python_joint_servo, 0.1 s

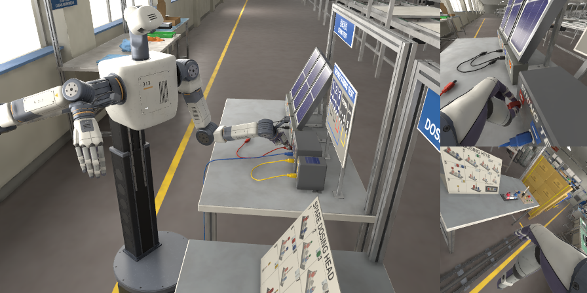R joints 107 104 -83 139 73 -89 57, 360 -423 326, 0 0 -100, 91 -42 0, 96, tips 15 -12 123, 21 106 124, 4 106 125, -13 107 122, -28 104 102. L joints 7 12 14 101 -39 -94 118, 466 530 55, 48 38 -79, 62 -79 -1, 0, tips 13 -40 122, 15 -64 126, 7 -45 63, -10 -43 56, -22 -42 51. Torso joints 780. Base. Camera 1258 -891 863, -59 67 -45, 75 66 0
right.servo_j([1.871, 1.811, -1.451, 2.422, 1.282, -1.556, 0.997])
right.gripper.move(0.096)
right.move_thumb(0.015, -0.012, 0.123)
right.move_index(0.021, 0.106, 0.124)
right.move_middle(0.004, 0.106, 0.125)
right.move_ring(-0.013, 0.107, 0.122)
right.move_little(-0.028, 0.104, 0.102)
left.servo_j([0.126, 0.216, 0.238, 1.759, -0.676, -1.639, 2.063])
left.gripper.move(0.000)
left.move_thumb(0.013, -0.040, 0.122)
left.move_index(0.015, -0.064, 0.126)
left.move_middle(0.007, -0.045, 0.063)
left.move_ring(-0.010, -0.043, 0.056)
left.move_little(-0.022, -0.042, 0.051)
torso.move(0.780)
base.move(0.000, 0.000, 0.000)

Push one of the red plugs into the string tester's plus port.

right.servo_j([1.867, 1.795, -1.455, 2.414, 1.277, -1.557, 1.004])
left.servo_j([0.150, 0.218, 0.230, 1.721, -0.671, -1.615, 2.071])
left.move_thumb(0.019, -0.065, 0.110)
left.move_index(0.022, -0.028, 0.109)
left.move_little(-0.021, -0.041, 0.051)
base.move(0.000, 0.000, -0.001)
